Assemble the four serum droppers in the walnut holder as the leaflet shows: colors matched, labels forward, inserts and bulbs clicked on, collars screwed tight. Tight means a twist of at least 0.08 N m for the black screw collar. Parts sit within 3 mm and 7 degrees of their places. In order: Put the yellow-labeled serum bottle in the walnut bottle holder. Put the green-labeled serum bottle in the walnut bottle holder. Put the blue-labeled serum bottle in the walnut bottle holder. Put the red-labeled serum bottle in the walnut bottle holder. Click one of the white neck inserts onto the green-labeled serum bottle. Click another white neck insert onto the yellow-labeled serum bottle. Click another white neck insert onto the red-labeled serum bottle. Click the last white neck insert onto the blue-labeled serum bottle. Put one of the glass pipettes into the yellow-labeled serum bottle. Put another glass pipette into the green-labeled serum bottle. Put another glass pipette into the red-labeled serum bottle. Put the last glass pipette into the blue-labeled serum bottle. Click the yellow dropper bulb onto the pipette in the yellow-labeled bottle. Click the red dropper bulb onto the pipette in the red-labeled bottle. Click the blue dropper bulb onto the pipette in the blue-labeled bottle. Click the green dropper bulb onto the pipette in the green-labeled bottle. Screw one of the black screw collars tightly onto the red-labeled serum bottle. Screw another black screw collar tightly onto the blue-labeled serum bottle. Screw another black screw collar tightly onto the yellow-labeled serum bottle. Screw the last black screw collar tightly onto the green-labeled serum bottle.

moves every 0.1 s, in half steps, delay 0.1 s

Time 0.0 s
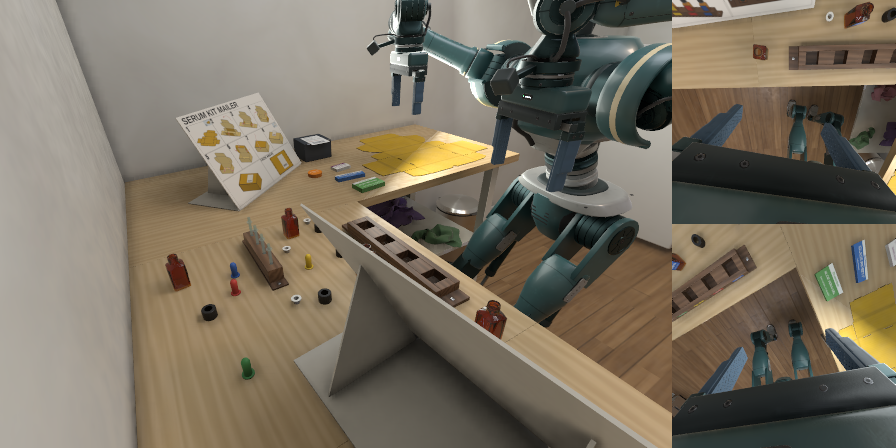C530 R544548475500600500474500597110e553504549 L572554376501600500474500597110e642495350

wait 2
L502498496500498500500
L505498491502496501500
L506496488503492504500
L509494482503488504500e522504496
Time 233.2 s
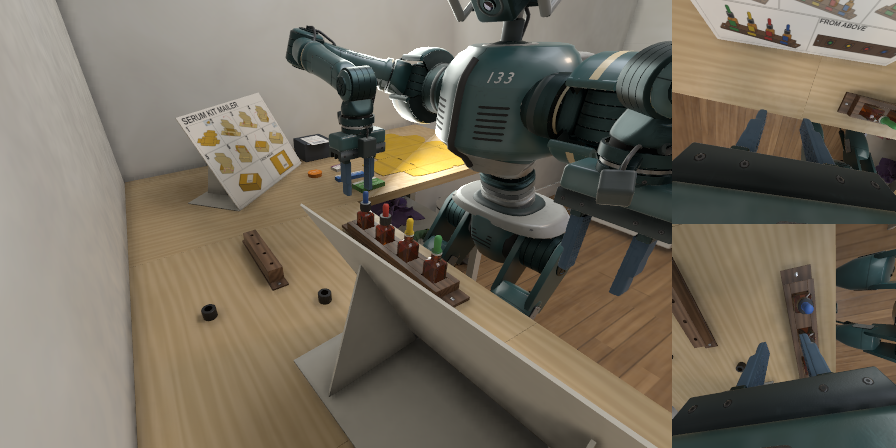C530 R510580422500600500584500555043e481511492 L575570333500600500451500587047e647534322

R482520456499464502500
R482522456499464502500
R483522459500462500500
R483522459500462500500e501512463
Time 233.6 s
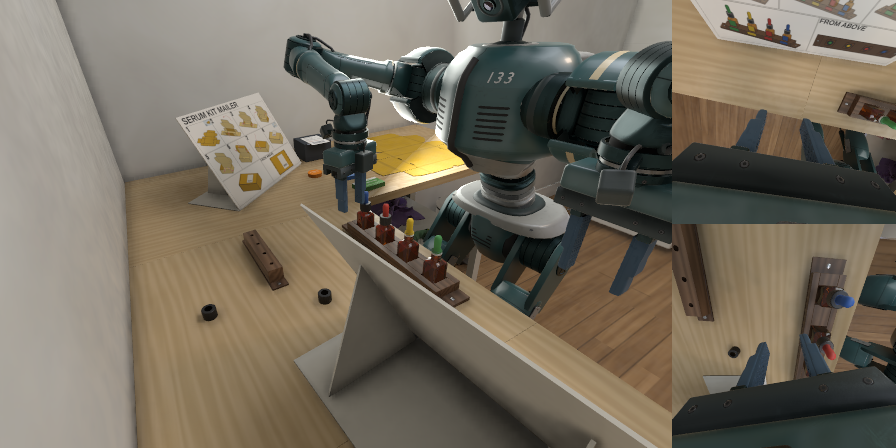C530 R507584413500600500565500576043e480515483 L575570333500600500451500587047e647534322

R483522459499464502500
R483524459499464502500
R483524459500464500500
R483524459500464500500
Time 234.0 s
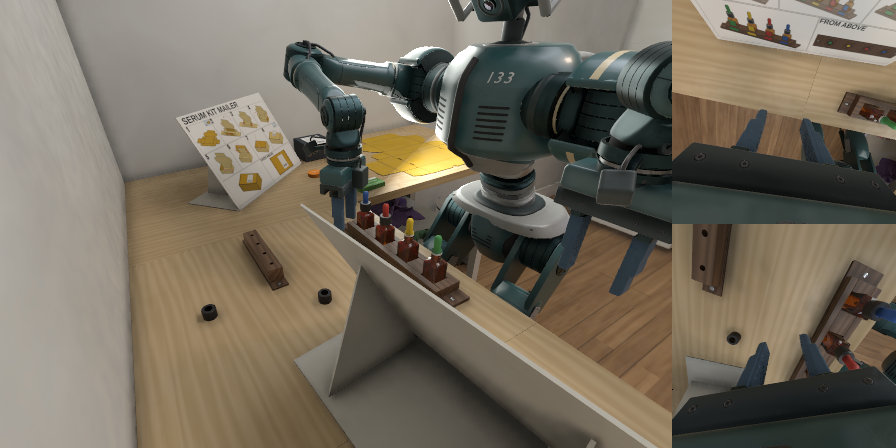C530 R503590404500600500542500591043e481519475 L575570333500600500451500587047e647534322

R483524459500464500500
R483524459500464500500
R483526459500462500500
R481526458499462502500
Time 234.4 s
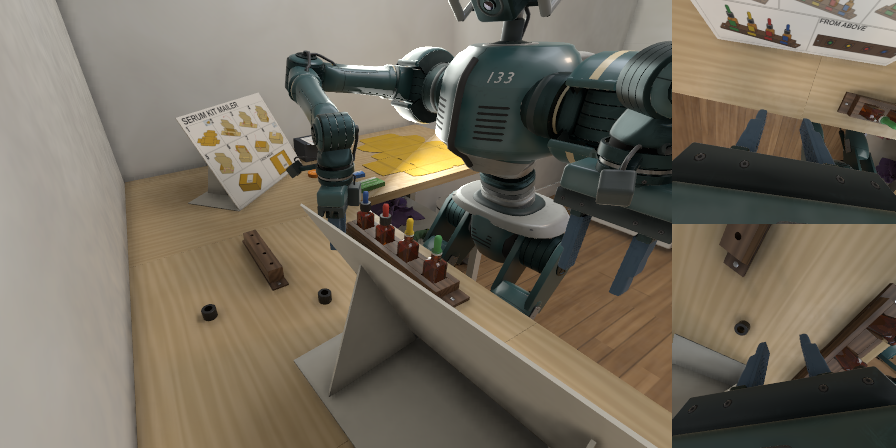C530 R499595395500600501515499599043e482524467 L575570333500600500451500587047e647534322

R482528456499464502500
R481528455500464500500
R480530452500464500500
R482528453498466499500
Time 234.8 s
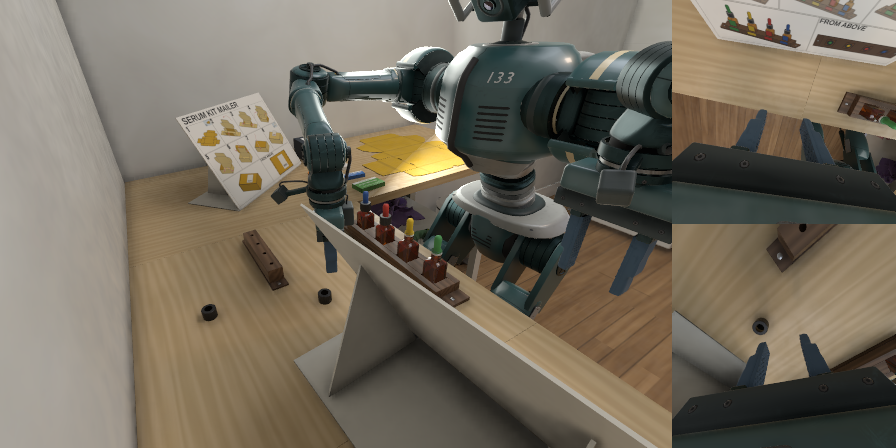C530 R495601385500600501487499599043e484529459 L575570333500600500451500587047e647534322

R484524462497472501500
R489516472499480502500
R493508484
R499504494500498500500
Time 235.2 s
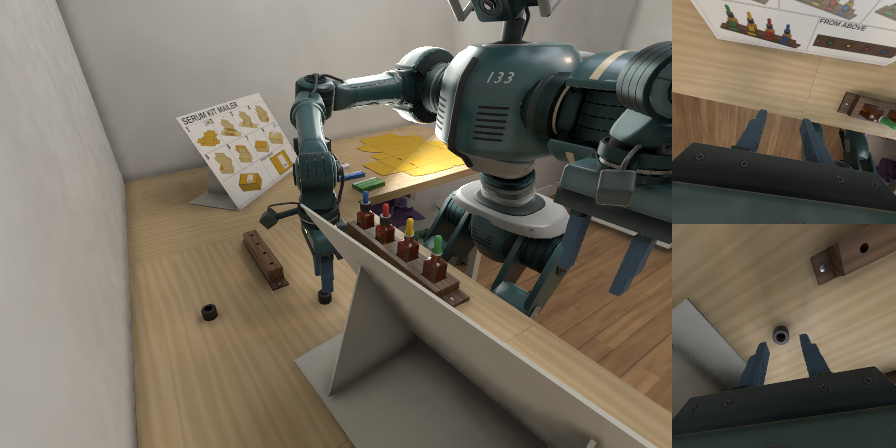C530 R492605377500600500469500595043e488534451 L575570333500600500451500587047e647534322

hold
hold
hold
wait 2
R498512499
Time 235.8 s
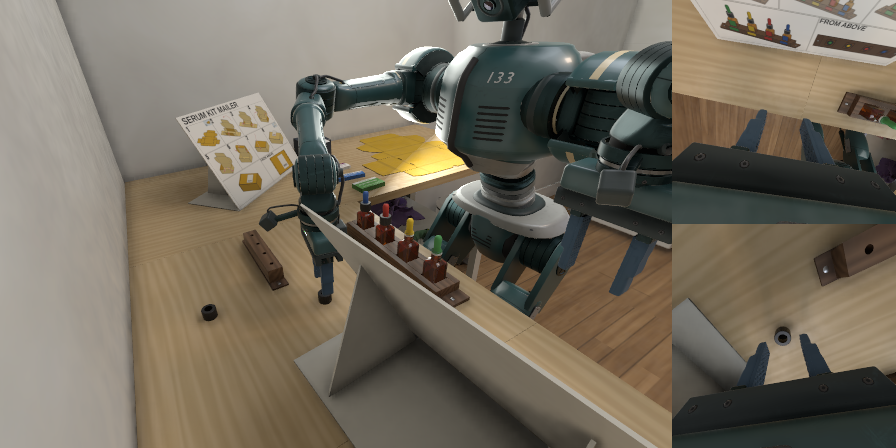C530 R492606377500600500469500595043e488535451 L575570333500600500451500587047e647534322

R499526497
R499534497
R501532498
R500526500
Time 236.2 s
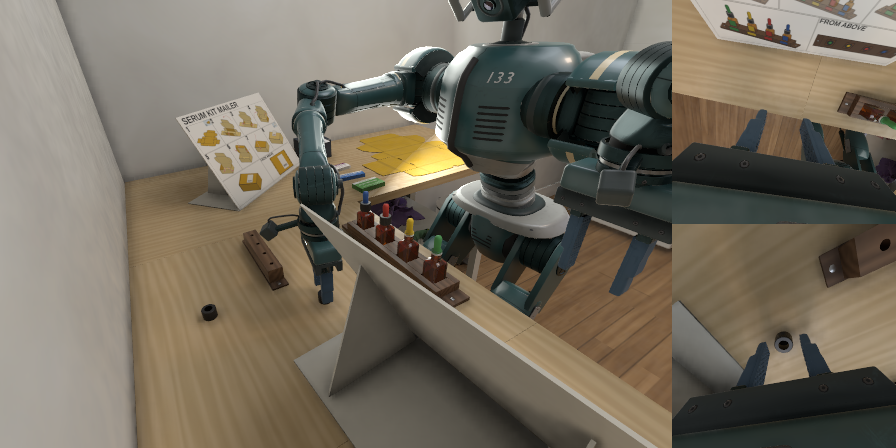C530 R492611376500600500469500595043e489537450 L575570333500600500451500587047e647534322

R500516500
R500508500
hold
hold
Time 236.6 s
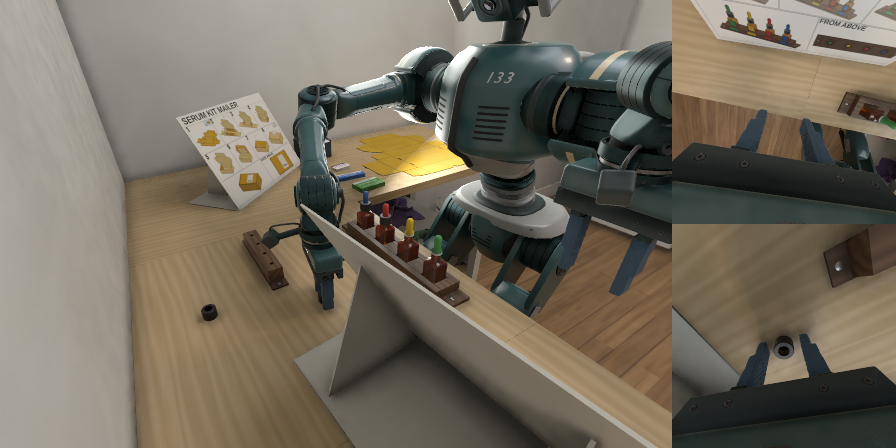C530 R492614376500600500469500595043e489539449 L575570333500600500451500587047e647534322

R500500500500500500471
hold
hold
hold
hold
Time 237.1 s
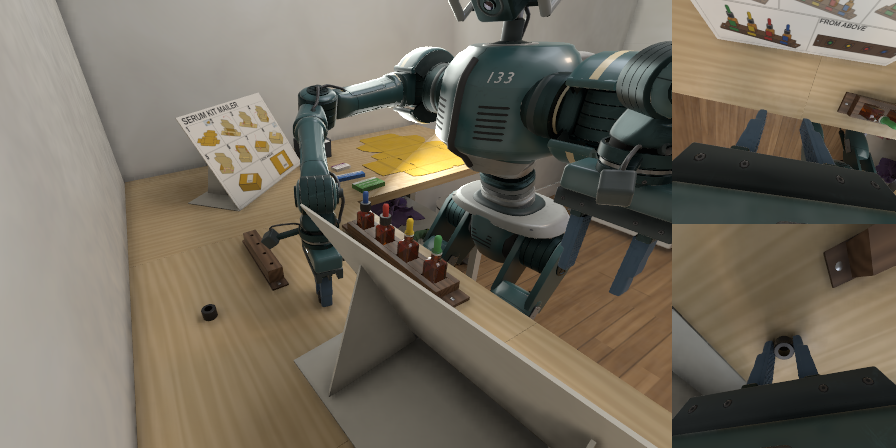C530 R492614376500600500469500595025e489539449 L575570333500600500451500587047e647534322

hold
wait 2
R502480501
R505458503500498500500
R522438514500496500500
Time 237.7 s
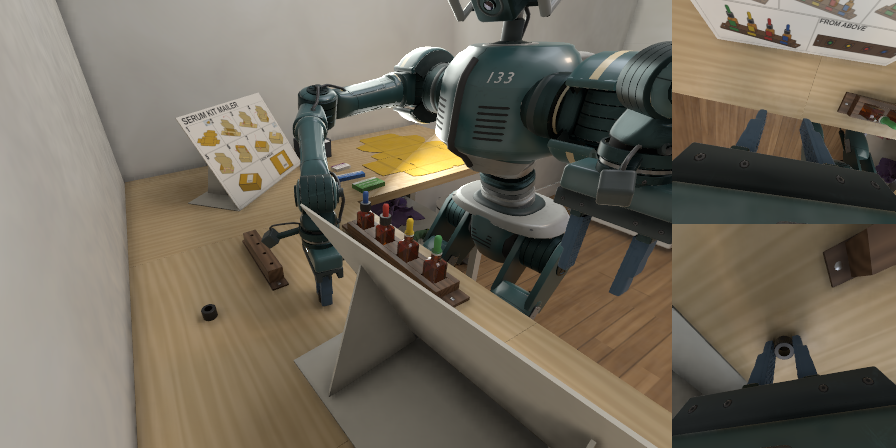C530 R492613376500600500469500595024e489539449 L575570332500600500451500587047e647534322

R542428523500492500500
R558426531500490500500
R570428536500490500500e493446524
R575434542501490498500
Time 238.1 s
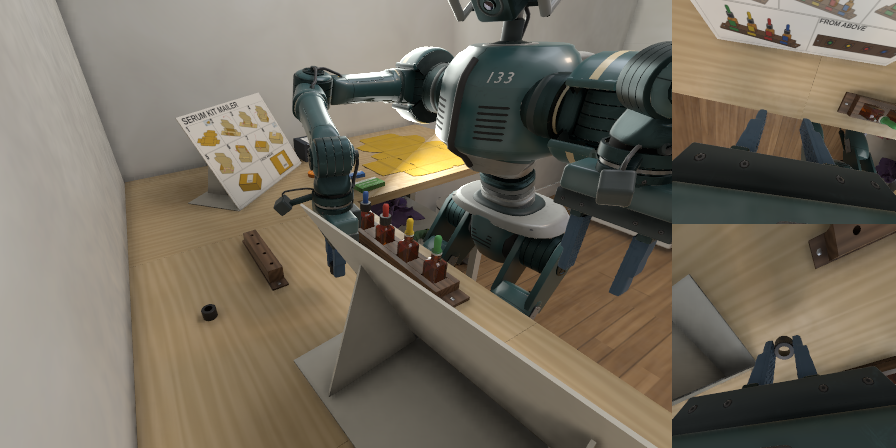C530 R500598381500600499464500593024e486529454 L575570333500600500451500587047e647534322

R579438544501490498500
R580444545501490498500
R584450547501490498500
R587466546501490498500
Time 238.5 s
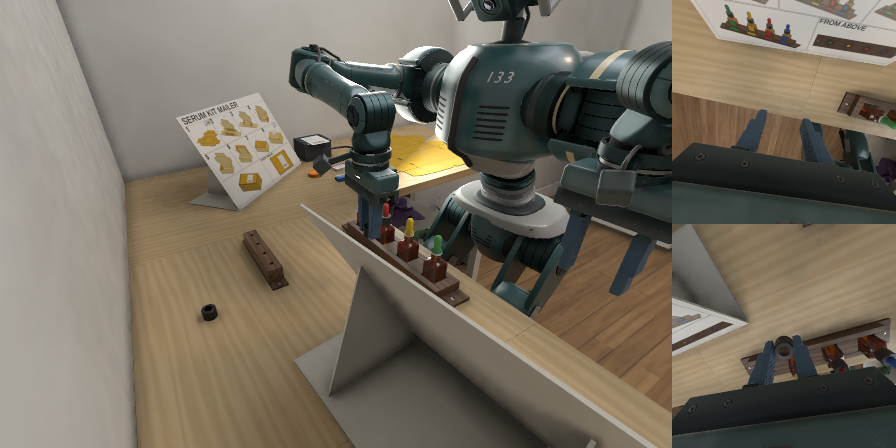C530 R517585391500600499457501590024e486519459 L575570333500600500451500587047e647534322

R581482543503492499500
R563500534502494501500e507486493
R544512525500496500500e504496493
R523510512e502498497
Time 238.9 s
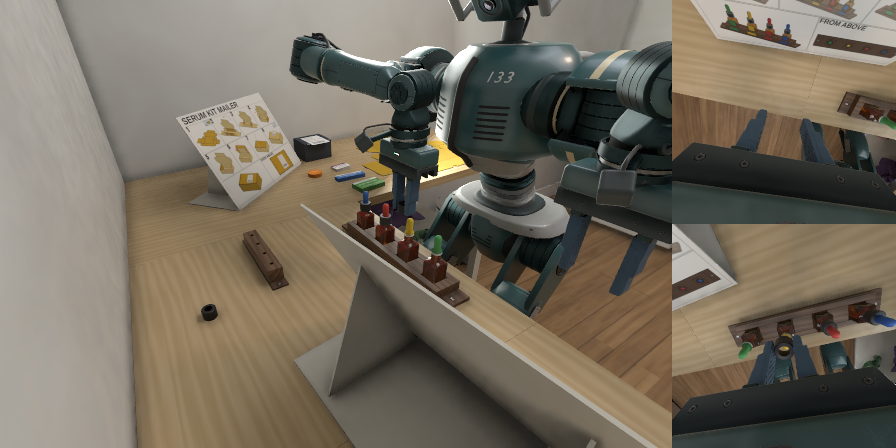C530 R533580400499600500452500588024e487515459 L575570333500600500451500587047e647534322

hold
hold
hold
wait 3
R498510499500486500500
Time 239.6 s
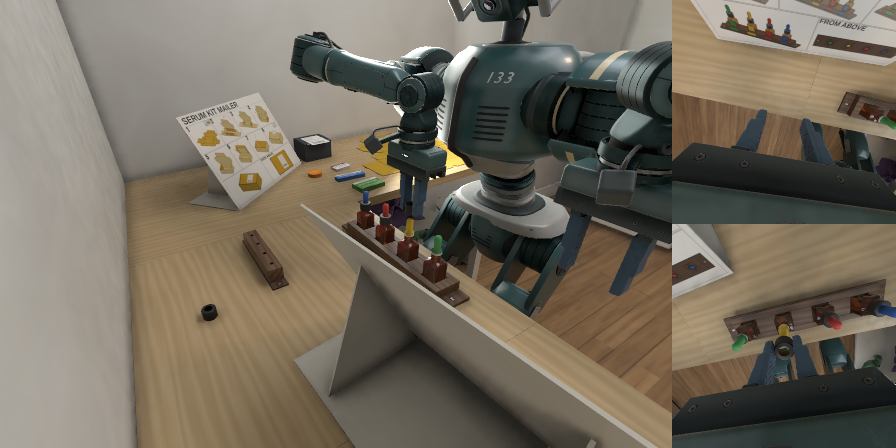C530 R536581402500600500451500587024e487515458 L575570333500600500451500587047e647534322

R497522498500472500500
R497530498500468500500
R498532499500468500500
R500532500500468500500
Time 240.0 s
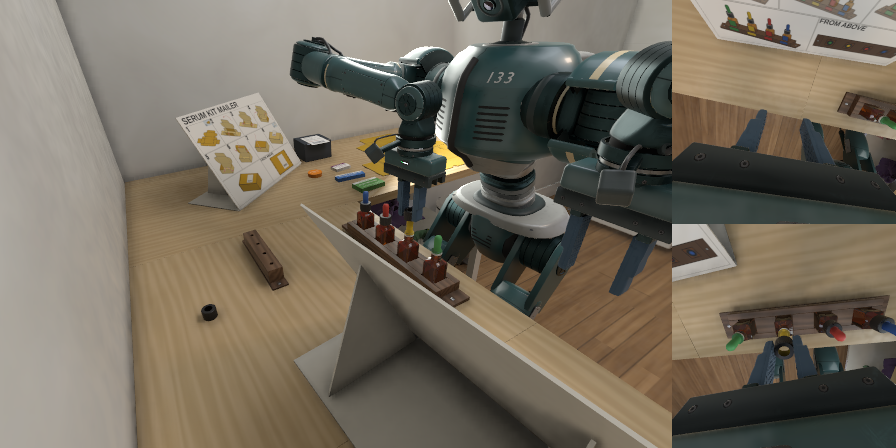C530 R535585401500600500438500578024e487518458 L575570333500600500451500587047e647534322

R502534501500468500500
R500532500500468500500
R500528500500470500500
R498520499499470502500
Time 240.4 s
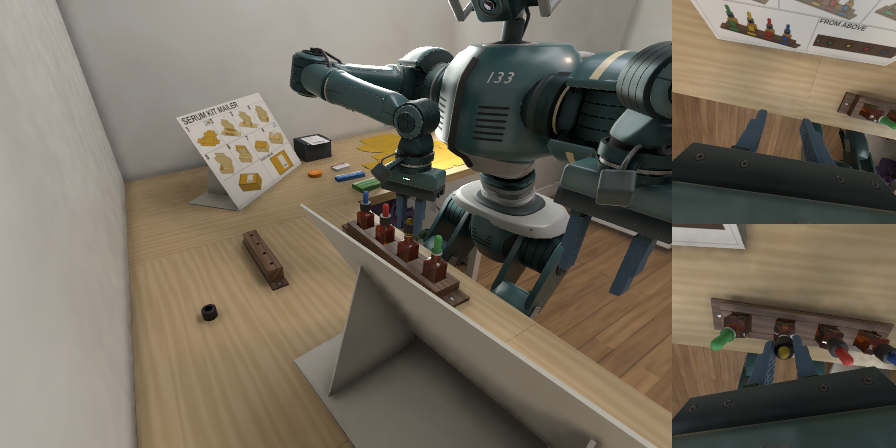C530 R536592401500600500421500561024e486522457 L575570333500600500451500587047e647534322

R500514500500470500500
R500506500500482500500
hold
hold
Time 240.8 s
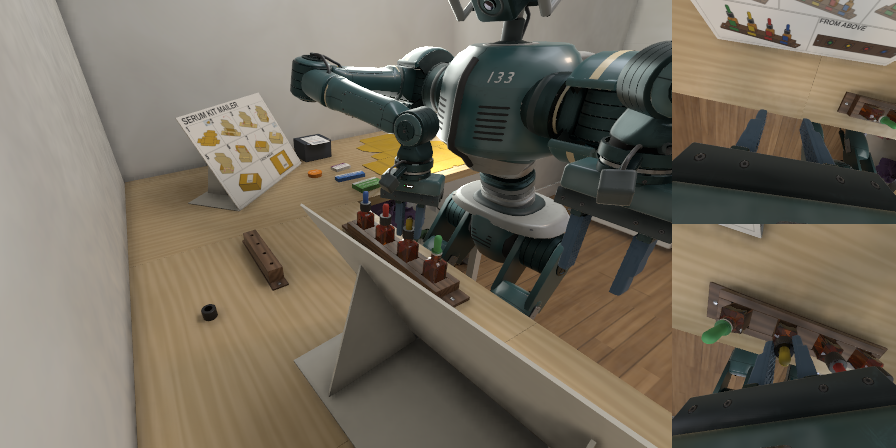C530 R535595401500600500411500545024e486524456 L575570333500600500451500587047e647534322

R499504502500536500500
R499506502500574500500
R500506500500596500500e501494498
R500506500500604500500
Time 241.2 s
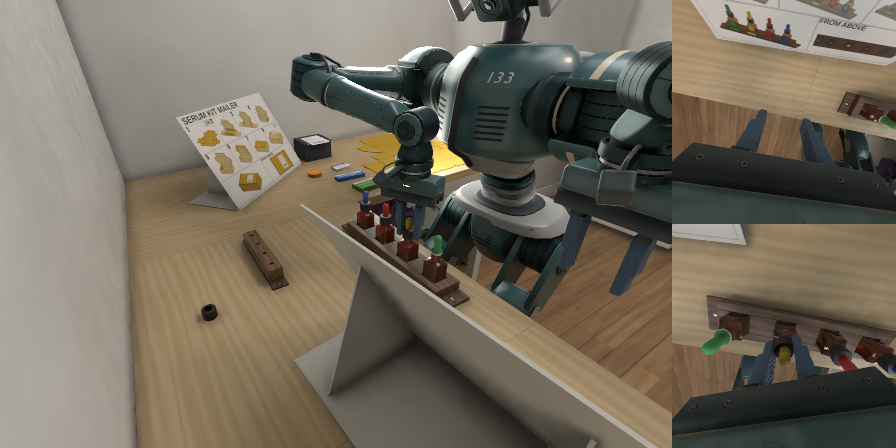C530 R535595401500600500425500566024e486524456 L575570333500600500451500587047e647534322

R500506500498610499500
R500506500498612499500e503490499
R500506500498612499500
R501506498498610499500
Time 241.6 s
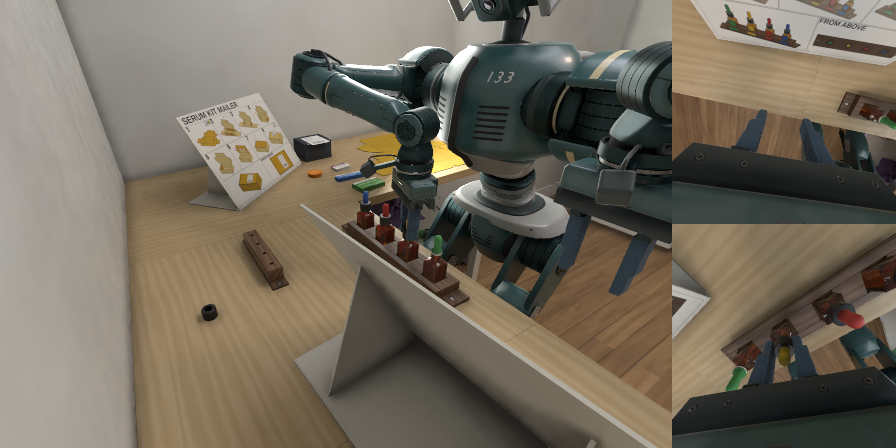C530 R535595401499600500484500599024e487522456 L575570333500600500451500587047e647534322

R501506498498610499500
R501506498498610499500
R499504497498612499500e503490499
R499504497498612499500
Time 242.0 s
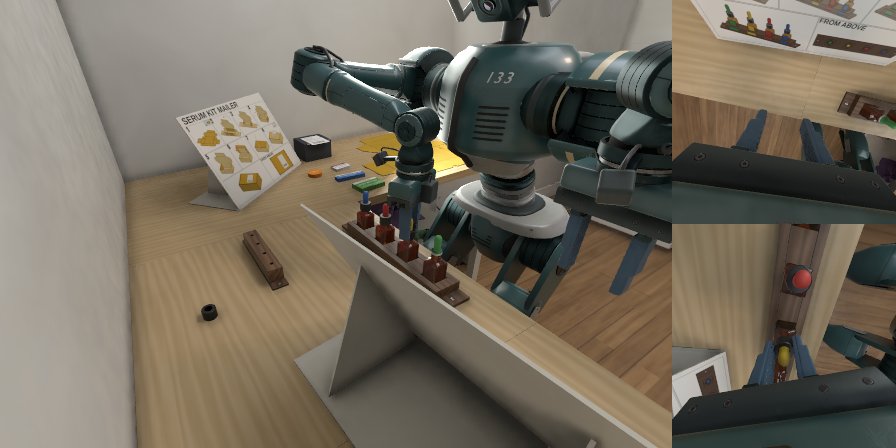C530 R535595402499600501568500573024e487521456 L575570333500600500451500587047e647534322

R499504497498612499500
R499504497497610501500
R499504497497610501500
R499504497500612500500e504486498
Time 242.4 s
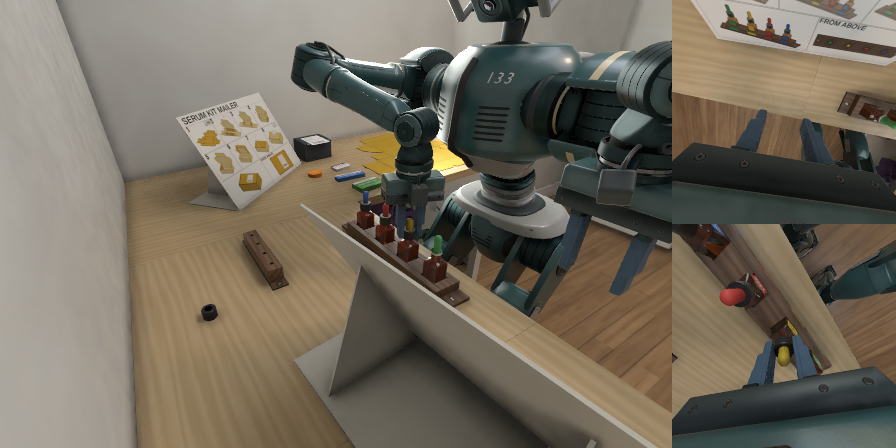C530 R536595402500600500600500501024e488518456 L575570333500600500451500587047e647534322

R499504497500612500500
R498504499500612500500
R498504499498610499500
R498504499498610499500e506484499
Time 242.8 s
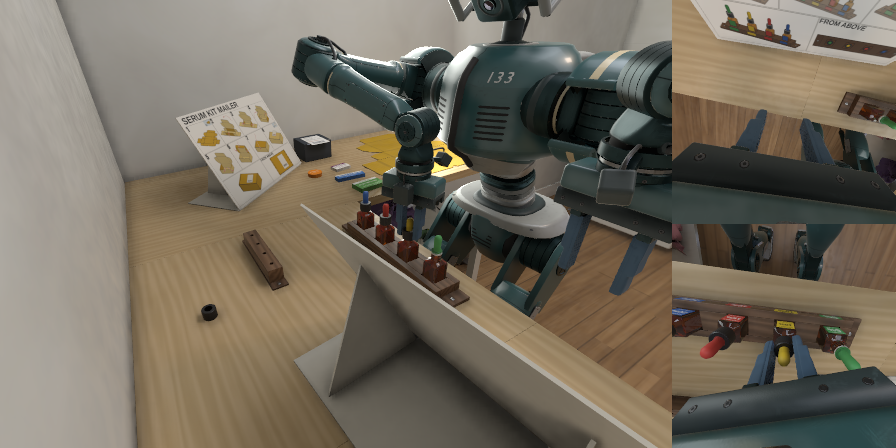C530 R536595402500600500569500428024e489516455 L575570333500600500451500587047e647534322

R498504499500612500500
R498504499500610500500
R498504499498602499500
R498504499498588499510
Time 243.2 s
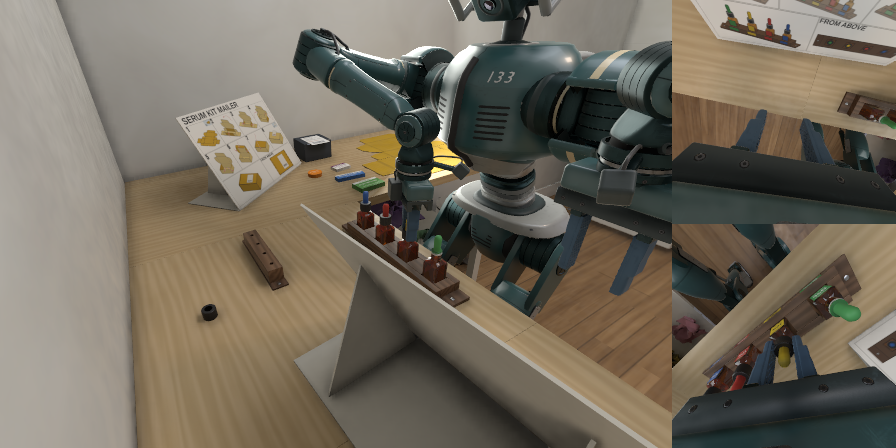C530 R536596401500600500506500400024e490512454 L575570333500600500451500587047e647534322

R499504497498554499500
hold
R500500500500504500500
R500500500500496500500
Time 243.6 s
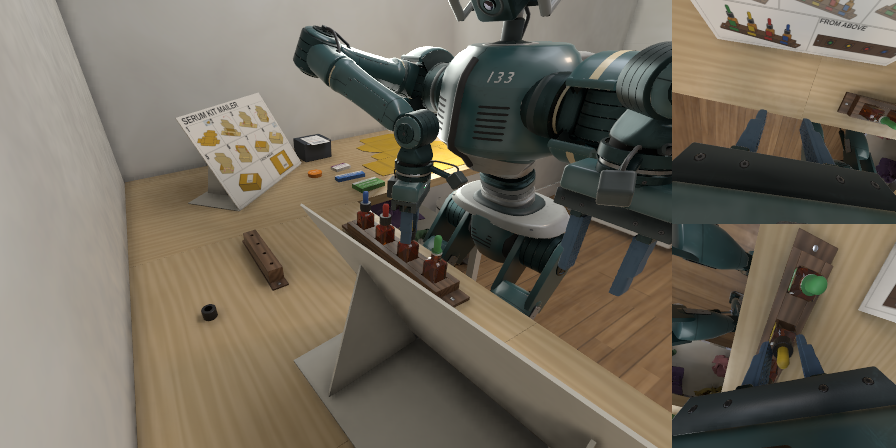C530 R535596401500600500456500410034e490511454 L575570332500600500451500587047e647534322

R500500500500466500500
R500500500500434500500
R499500502500412500500e497508501
R500500500500400500500
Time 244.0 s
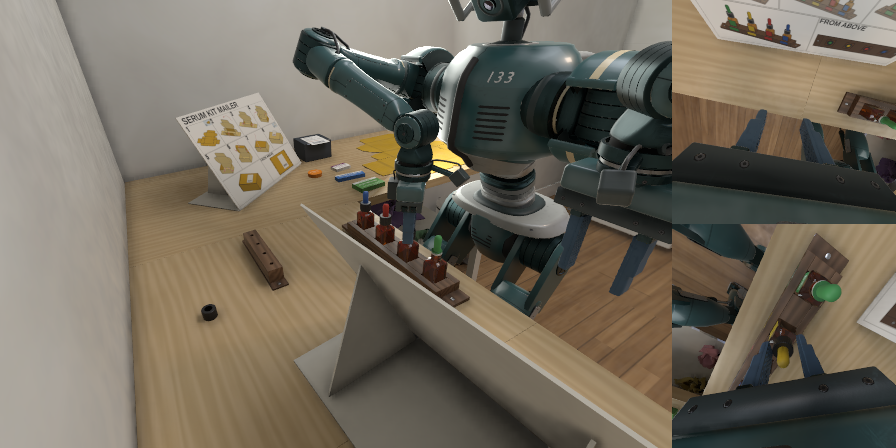C530 R535596401500600500479500402034e490512454 L575570333500600500451500587047e647534322

R500500500499396502500
R500500500499398502500
R499500502502398501500
R500500500502396501500
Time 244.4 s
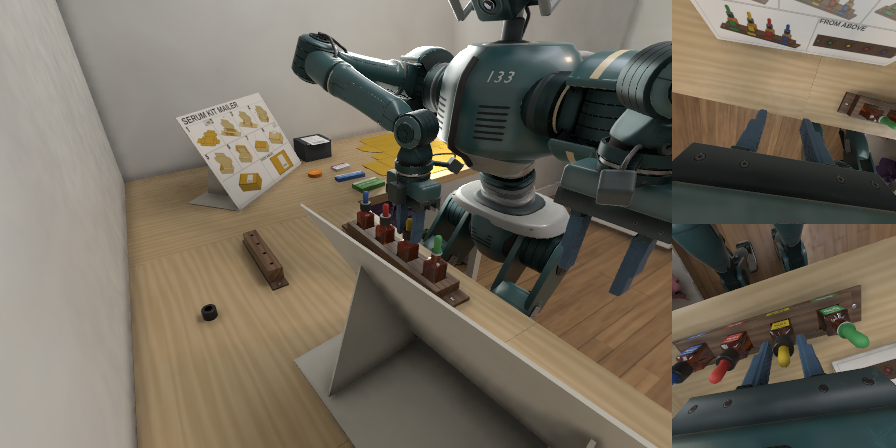C530 R535596401500600500552500415034e489515455 L575570333500600500451500587047e647533322

R500500500500396500500
R500502500500396500500
R500502500500396500500
R500500500499396502500
